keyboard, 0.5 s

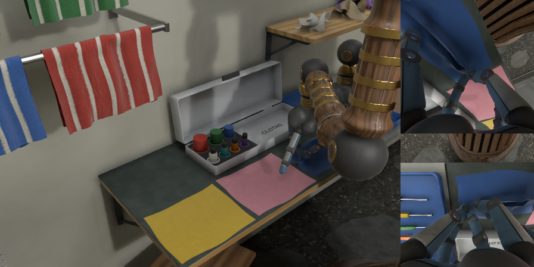R 454 707 1160, 0 100 0, -99 0 14, 0, tips 0 -6 182, 13 0 171, 1 7 182, -11 2 173. L 309 718 1039, -1 100 0, 75 0 -67, 0, tips 0 8 178, 131 0 169, 0 -8 178, -132 0 169. Base. Camera 1541, -2 52 86, 100 5 0

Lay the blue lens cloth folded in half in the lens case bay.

L> r10 w1
